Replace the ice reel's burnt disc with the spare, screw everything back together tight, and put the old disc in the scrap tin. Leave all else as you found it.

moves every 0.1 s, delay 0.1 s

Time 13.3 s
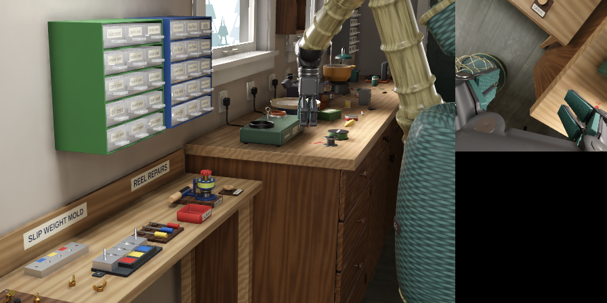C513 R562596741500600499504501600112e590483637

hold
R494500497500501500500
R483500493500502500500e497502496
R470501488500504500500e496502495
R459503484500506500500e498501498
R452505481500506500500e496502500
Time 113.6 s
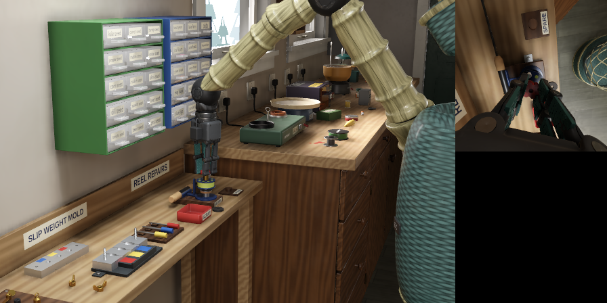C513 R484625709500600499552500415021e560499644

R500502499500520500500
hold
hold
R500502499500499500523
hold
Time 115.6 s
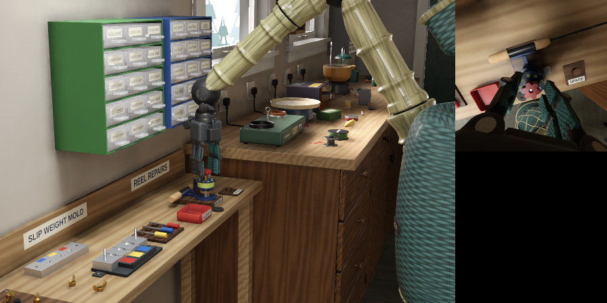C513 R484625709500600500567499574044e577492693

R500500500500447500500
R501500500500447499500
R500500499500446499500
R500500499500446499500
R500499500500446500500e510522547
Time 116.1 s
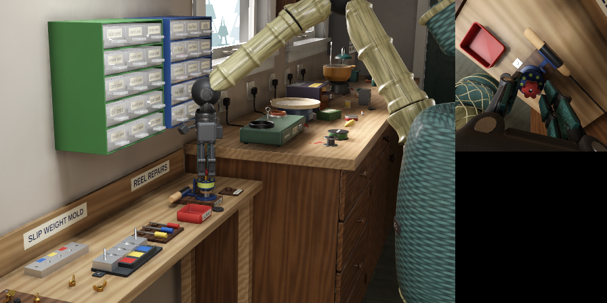C513 R484625708500600500460500591044e583500718

R500500500499446500500
R500500500500446499500
R500500499500451499500
R500499498500469500500
R501500500500489500500
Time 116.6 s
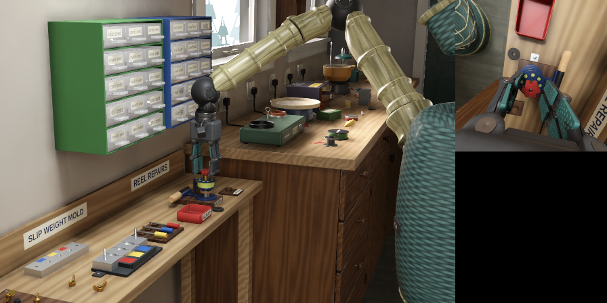C513 R484624709500600500404500529044e587511737

hold
hold
R500499499500501500460
R500499499500501500460
R500500499500500500460
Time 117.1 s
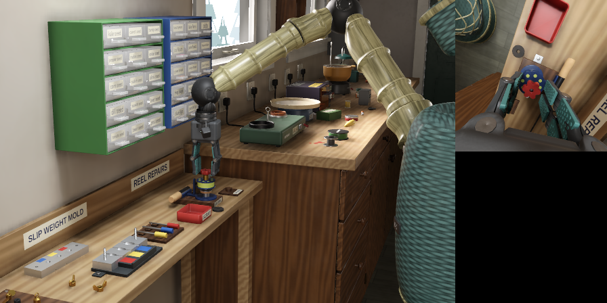C513 R484624709500600500403500525040e587511737

R500500500500500500469
hold
hold
R500500500500504500500e500501501
R500500500500523500500
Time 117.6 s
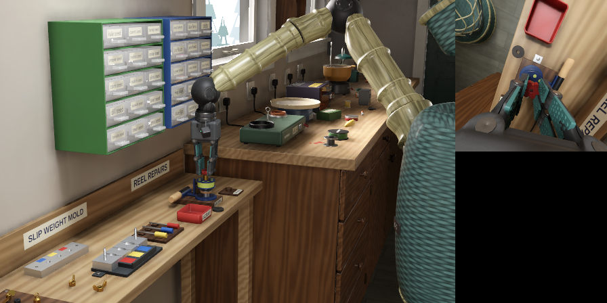C513 R484624708500600500404500527021e587511738

R500500500500544500500
R500501500500553501500
R500501500500555501500e493477460
R500501500500555500500
R500501500501554500500
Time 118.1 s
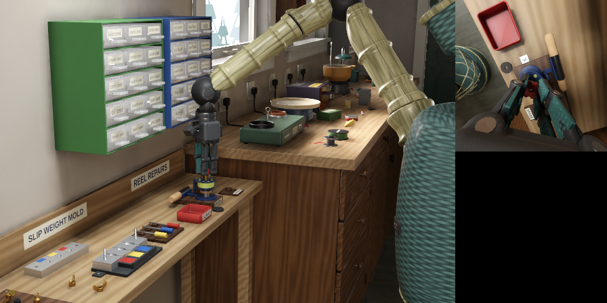C513 R484624708500600499477501597021e583500718

R500501500501555500500e489482453
R500501500501554500500
R500501500501554500500
R500501500501555501500
R500501500501555501500
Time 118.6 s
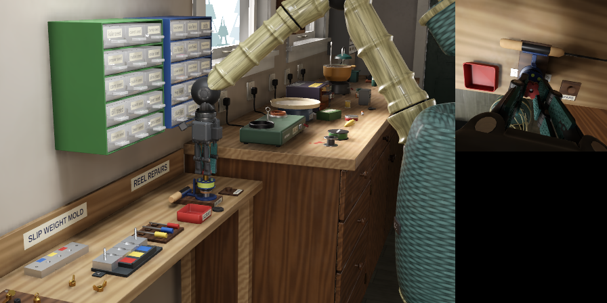C513 R484625708500600499565500576021e577492692

R500501500501554500500e485496453
R500501500501554500500
R500501499501553500500
R500501499501554500500
R500501499501554500500
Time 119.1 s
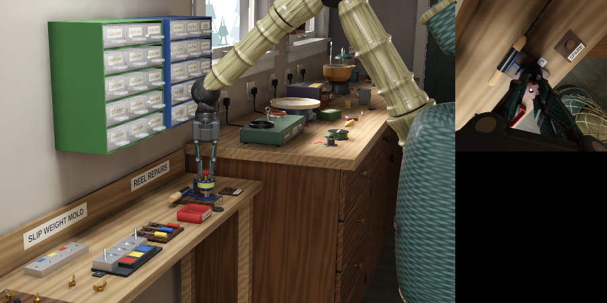C513 R484625709500600499598500481021e568492667

R500502499501554500500
R500502499501554500500
R500502499501554500500
R500502499501550500500
R500502499501531500500
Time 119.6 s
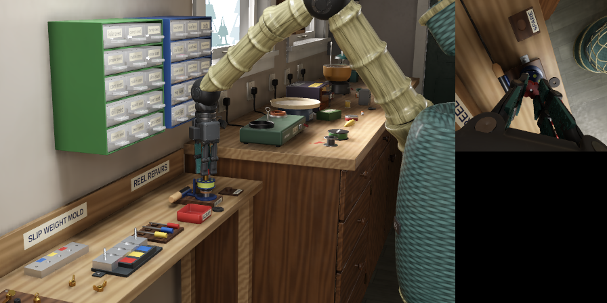C513 R484625709500600499535499406021e558500642

hold
hold
hold
R500502499501499500523
hold
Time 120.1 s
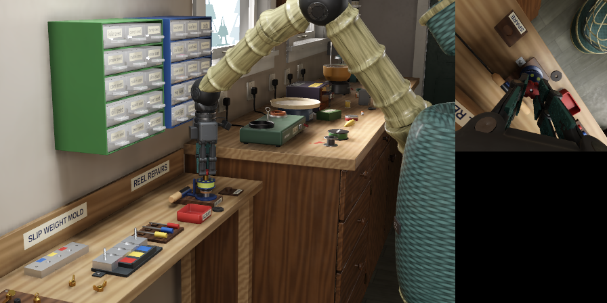C513 R484625709500600500526500403022e557501640

hold
hold
hold
hold
R500500500500488500500
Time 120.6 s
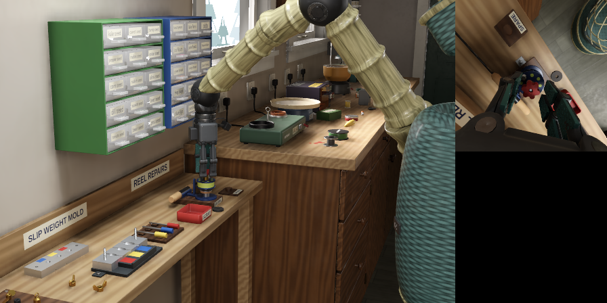C513 R484625709500600500527500404044e557501639

R500500500500465500500e514485530
R501499500500450500500
R501498501499446499500
R500499499500446499500
R500500500500446500500
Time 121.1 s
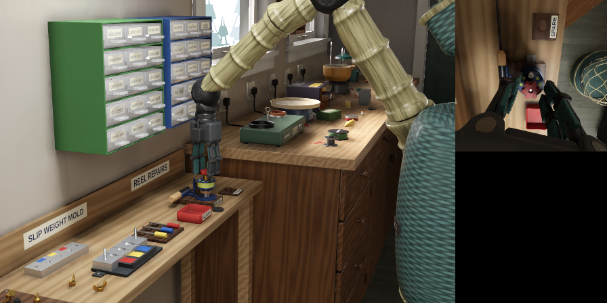C513 R484625708500600500591500459044e566494659

R501499500500446500500
R500499500500446499500
R500500500500446499500e516498550
R500500500500446499500
R500500500500446500500
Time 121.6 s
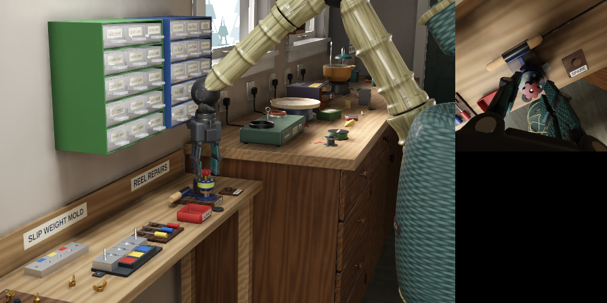C513 R484625709500600500581500559044e574491686

R500499499500447500500
R500499499500447499500e514510550
R500500501500447499500
R500500501500446499500
R500499499500446500500
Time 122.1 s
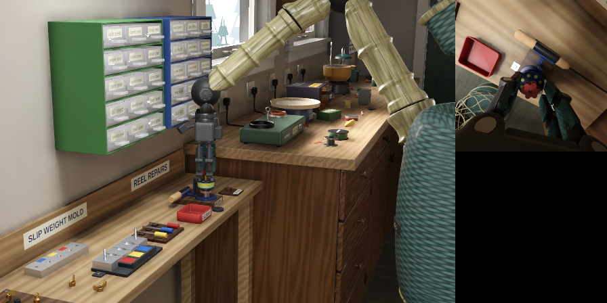C513 R484625709500600500491500600044e582497712

R500499498500446500500
R501500500500446499500e509523545
R500501500500446499500
R500500500500446499500
R500500499500459500500
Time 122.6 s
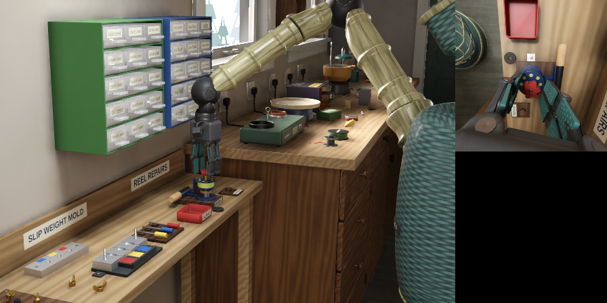C513 R484624709500600500409500541044e586509735

R500500499500481500500
R500500499500496500500
R500499499
hold
R500499500500500500460
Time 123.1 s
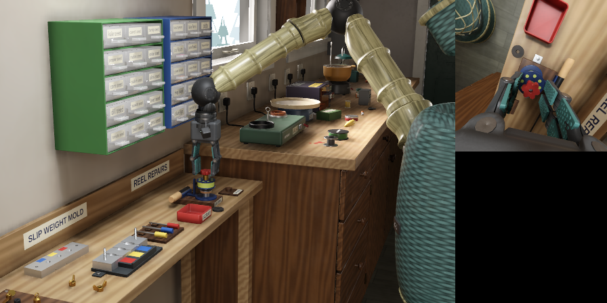C513 R484624709500600500403500525044e587511738

R500500499500500500460
R500500499500500500460
R500500499500500500469
R500499500
hold
R500500500500513500500
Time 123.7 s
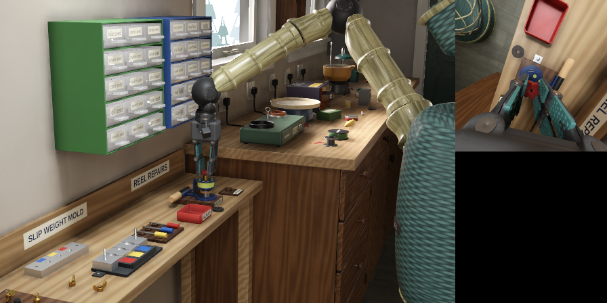C513 R484625708500600500403500525021e587511738

R500500500500535500500e496486480
R500500499500550500500
R500500500500554500500
R500500500500554501500
R500500500500554501500e492479457
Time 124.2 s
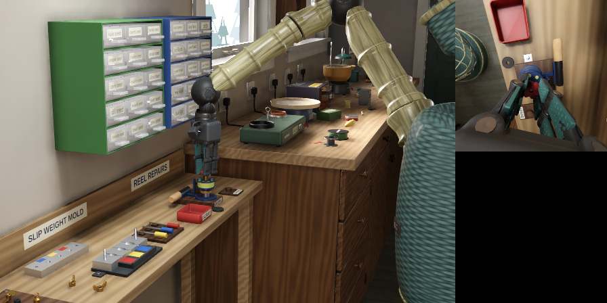C513 R484625708500600499448501585021e584501721

R500500500501554500500
R500500500501554500500
R500500500501554500500e488486454
R500500500501554500500
R500500500501554500500
